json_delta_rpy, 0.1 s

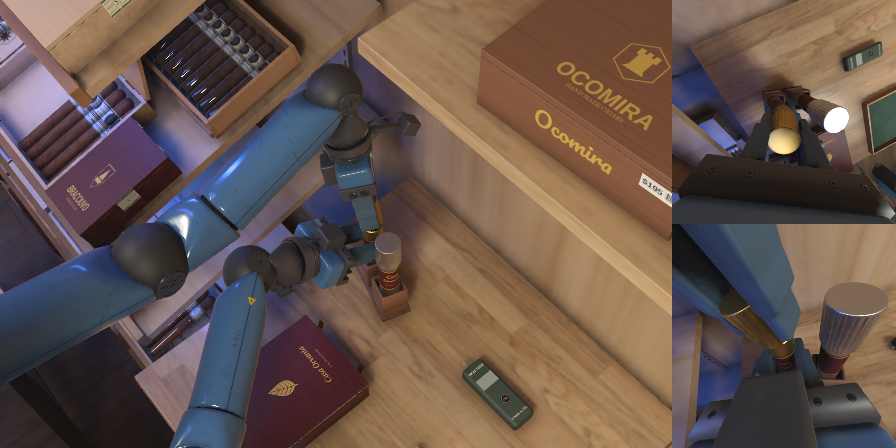R 741 179 108, 90 -12 -43, -13 -99 0, 29. L 740 187 178, 0 -24 -97, -55 -81 20, 36. Camera 301 -407 1269, 30 46 -83, 78 -63 -7

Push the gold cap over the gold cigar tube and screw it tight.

{"right": {"position": {"x": 0.0, "y": -0.4, "z": 0.0}, "grip": 0.21}, "left": {"position": {"x": 0.3, "y": -1.5, "z": -0.1}, "grip": 0.29}}
